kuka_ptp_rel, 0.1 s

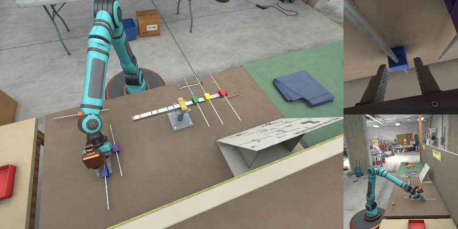R joints 30 9 107 50 22 -61, 802 -350 32, 78 -12 -62, 15 99 0, 43. Camera 1066 -164 788, -46 25 -85, 44 90 3

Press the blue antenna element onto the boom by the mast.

PTP_REL {A1 0.01, A2 0.00, A3 -0.01, A4 -0.07, A5 0.03, A6 0.08}
